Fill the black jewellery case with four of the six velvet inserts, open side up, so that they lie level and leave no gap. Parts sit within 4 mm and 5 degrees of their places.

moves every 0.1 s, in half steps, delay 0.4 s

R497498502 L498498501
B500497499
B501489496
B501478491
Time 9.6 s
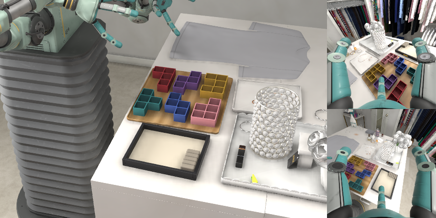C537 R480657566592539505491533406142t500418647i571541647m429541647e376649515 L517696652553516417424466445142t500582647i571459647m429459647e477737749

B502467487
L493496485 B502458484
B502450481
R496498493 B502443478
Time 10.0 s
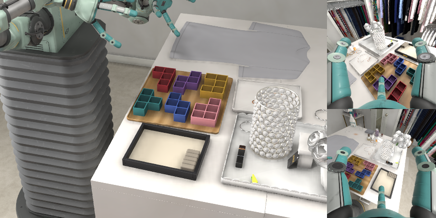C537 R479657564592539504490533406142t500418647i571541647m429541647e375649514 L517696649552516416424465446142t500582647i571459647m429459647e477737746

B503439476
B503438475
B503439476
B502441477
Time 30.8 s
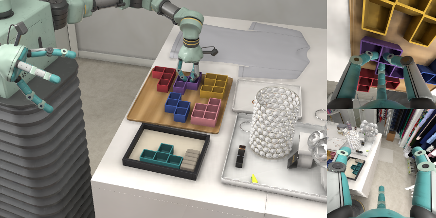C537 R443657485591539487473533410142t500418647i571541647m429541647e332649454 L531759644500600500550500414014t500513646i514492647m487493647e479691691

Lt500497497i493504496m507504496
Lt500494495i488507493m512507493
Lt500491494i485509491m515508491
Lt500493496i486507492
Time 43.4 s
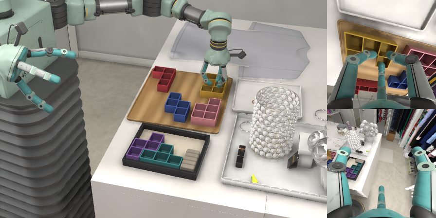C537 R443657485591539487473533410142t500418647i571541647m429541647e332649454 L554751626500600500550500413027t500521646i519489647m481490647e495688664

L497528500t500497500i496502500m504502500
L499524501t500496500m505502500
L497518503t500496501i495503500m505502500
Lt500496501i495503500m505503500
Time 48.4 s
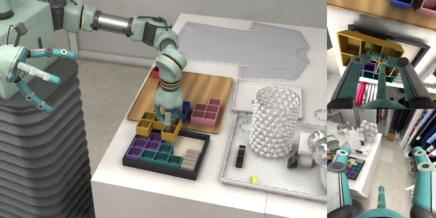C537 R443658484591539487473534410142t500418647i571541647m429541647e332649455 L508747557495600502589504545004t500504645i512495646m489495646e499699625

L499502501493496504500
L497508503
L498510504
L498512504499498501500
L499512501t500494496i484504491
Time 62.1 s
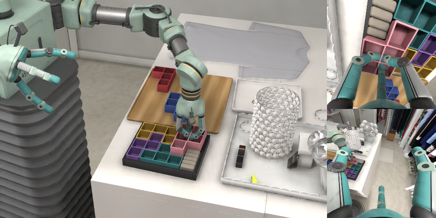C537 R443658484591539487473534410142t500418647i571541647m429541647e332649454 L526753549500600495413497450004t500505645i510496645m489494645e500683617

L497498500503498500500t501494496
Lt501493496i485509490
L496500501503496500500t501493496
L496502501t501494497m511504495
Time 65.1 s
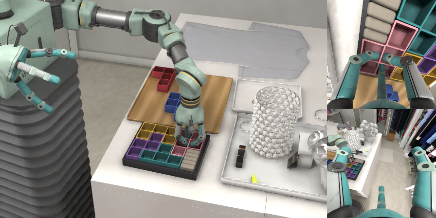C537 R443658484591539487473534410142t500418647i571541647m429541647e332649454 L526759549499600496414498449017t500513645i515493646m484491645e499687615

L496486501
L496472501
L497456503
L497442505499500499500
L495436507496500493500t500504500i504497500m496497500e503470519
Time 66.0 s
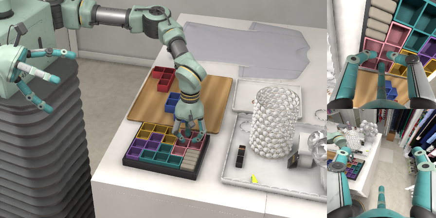C537 R443658484591539487473534410142t500418647i571541647m429541647e332649454 L525754549500600496414498449027t500522646i519490647m481489646e500683616

L460432530460500442500
L457434530460500442500
L462438526462500448500m498499500
L468444521470500457500t500501500
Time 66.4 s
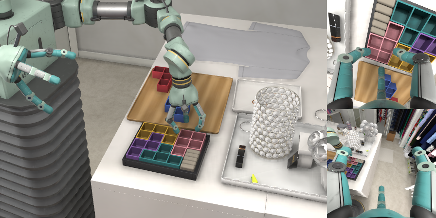C537 R443658484591539487473534410142t500418647i571541647m429541647e332649455 L524743550511599489414504448058t500538646i531482647m469482647e501678627

L478458514479500470500
L488474511487498482500
L495488507
hold
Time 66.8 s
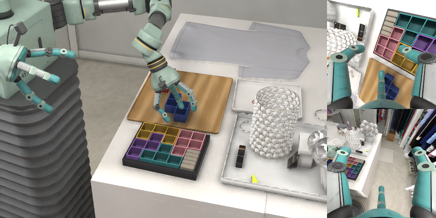C537 R443657485591539487473534410142t500418647i571541647m429541647e332649454 L518730555546582466420523445088t500552646i545474647m455474647e500675644

hold
hold
hold
hold
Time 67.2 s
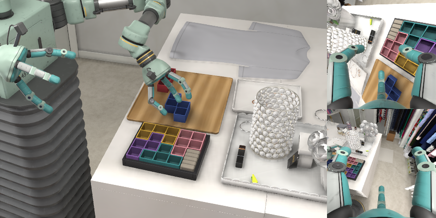C537 R443657484591539487473534410142t500418647i571541647m429541647e332649454 L516724556557571459423528442088t500552646i545474647m455474647e499675648

hold
hold
hold
hold
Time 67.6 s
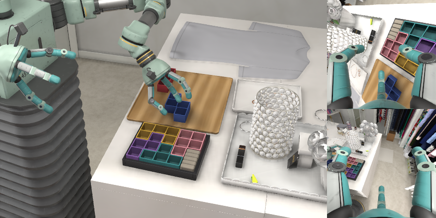C537 R443658484591539487473534410142t500418647i571541647m429541647e332649454 L516724556557571459424528441088t500552646i545474647m455474647e499675648

hold
hold
hold
hold
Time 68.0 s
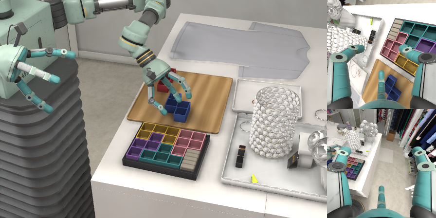C537 R443657484591539487473534410142t500418647i571541647m429541647e332649454 L516724556557571459424528441088t500552646i545474647m455474647e499675648

done
